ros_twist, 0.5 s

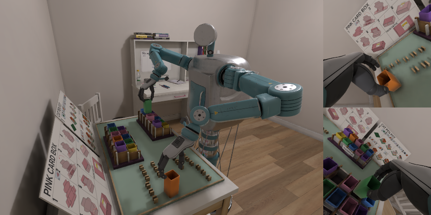R 438 -108 200, 1 1 -100, 98 18 1, 39, tips 16 17 125, 24 72 125, 7 71 126. L 465 471 120, 0 0 -100, -95 -32 0, 63, tips 15 -8 124, 24 -86 126, 7 -86 126. Base. Camera 651 943 564, -27 -89 -37, -96 28 2

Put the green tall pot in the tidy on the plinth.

right_twist: {linear: {x: -0.001, y: 0.000, z: -0.014}, angular: {x: 0.00, y: 0.00, z: 0.00}}
right_gripper: {position: 0.025}
right_thumb: {thumb_x: 0.000, thumb_y: 0.000, thumb_z: 0.000}
right_index: {index_x: 0.000, index_y: 0.000, index_z: 0.000}
right_middle: {middle_x: 0.000, middle_y: 0.000, middle_z: 0.000}
left_twist: {linear: {x: 0.000, y: 0.000, z: 0.000}, angular: {x: 0.00, y: 0.00, z: 0.00}}
left_gripper: {position: 0.063}
left_thumb: {thumb_x: 0.000, thumb_y: 0.000, thumb_z: 0.000}
left_index: {index_x: 0.000, index_y: 0.000, index_z: 0.000}
left_middle: {middle_x: 0.000, middle_y: 0.000, middle_z: 0.000}
cmd_vel: {linear: {x: 0.000, y: 0.000}, angular: {z: 0.000}}
